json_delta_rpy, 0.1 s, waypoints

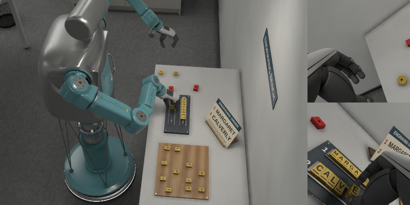R 452 34 852, 4 0 -100, 100 0 4, 11, tips 15 28 124, 15 63 125, 7 45 64. L 407 369 979, 0 -1 -100, -97 -24 0, 35, tips 15 -22 124, 24 -72 125, 6 -72 125. Base. Camera 458 -1265 2446, -5 64 -77, 100 8 0

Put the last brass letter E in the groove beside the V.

{"right": {"position": {"x": 2.0, "y": 0.2, "z": -8.0}, "rotation": {"roll": 0.1, "pitch": -0.1, "yaw": 0.6}, "grip": 0.00, "thumb": {"thumb_x": 1.1, "thumb_y": 13.6, "thumb_z": -3.7}, "index": {"index_x": 1.5, "index_y": -12.9, "index_z": -3.9}, "middle": {"middle_x": 0.0, "middle_y": 0.0, "middle_z": -0.1}}, "left": {"position": {"x": -0.6, "y": -0.8, "z": 0.0}, "rotation": {"roll": 0.1, "pitch": 0.2, "yaw": -0.2}, "thumb": {"thumb_x": 0.1, "thumb_y": 0.4, "thumb_z": 0.1}, "index": {"index_x": -0.1, "index_y": -0.1, "index_z": 0.0}, "middle": {"middle_x": 0.0, "middle_y": -0.2, "middle_z": 0.1}}, "base": {"forward": -0.1, "left": 0.1, "turn_left": 0.0}}
